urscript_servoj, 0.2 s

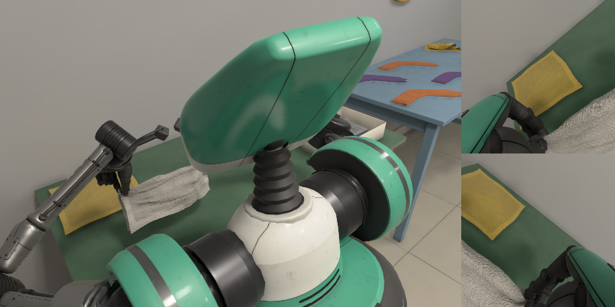R joints 86 45 -57 125 56 -102 67, 485 -110 195, 0 1 -100, 100 -2 0, 0, tips 16 33 124, 24 47 125, 6 47 125, -10 43 56, -22 41 51. L joints 86 44 -58 124 56 -101 65, 490 105 192, 0 0 -100, -100 1 0, 0, tips 15 -46 122, 21 -59 126, 6 -62 123, -10 -43 56, -22 -42 51. Torso joints 185. Base. Camera -196 279 694, 69 -50 -53, -61 -79 -4
servoj([1.4997, 0.7844, -0.9908, 2.1846, 0.9820, -1.7884, 1.1643]) # right
rq_move(255) # right
set_thumb([0.016, 0.033, 0.124]) # right
set_index([0.024, 0.047, 0.125]) # right
set_middle([0.006, 0.047, 0.125]) # right
set_ring([-0.010, 0.043, 0.056]) # right
set_little([-0.022, 0.041, 0.051]) # right
servoj([1.5085, 0.7677, -1.0098, 2.1568, 0.9814, -1.7698, 1.1323]) # left
rq_move(255) # left
set_thumb([0.015, -0.046, 0.122]) # left
set_index([0.021, -0.059, 0.126]) # left
set_middle([0.006, -0.062, 0.123]) # left
set_ring([-0.010, -0.043, 0.056]) # left
set_little([-0.022, -0.042, 0.051]) # left
set_torso([0.185])
set_base([0.000, 0.000, 0.0000])

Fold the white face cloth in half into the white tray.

servoj([1.4779, 0.8808, -0.9380, 2.2075, 1.0267, -1.7601, 1.1050]) # right
set_thumb([0.020, 0.068, 0.108]) # right
set_index([0.018, 0.031, 0.117]) # right
set_middle([0.004, 0.030, 0.114]) # right
set_ring([-0.010, 0.044, 0.056]) # right
set_little([-0.021, 0.041, 0.052]) # right
servoj([1.5378, 0.6726, -1.0326, 2.1219, 0.9588, -1.8035, 1.1680]) # left
set_thumb([0.019, -0.074, 0.106]) # left
set_index([0.020, -0.037, 0.117]) # left
set_middle([0.006, -0.055, 0.120]) # left
set_ring([-0.010, -0.044, 0.056]) # left
set_base([0.000, 0.000, -0.0001])
